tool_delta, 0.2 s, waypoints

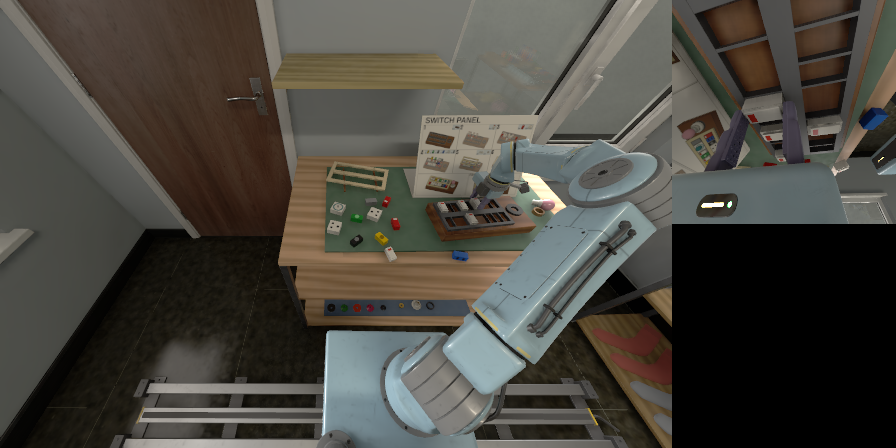R 502 556 548, -1 100 0, 12 0 -99, 41. Base. Camera 637, 0 77 64, 100 0 0

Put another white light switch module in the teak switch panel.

R500501516500500500491 B500500500
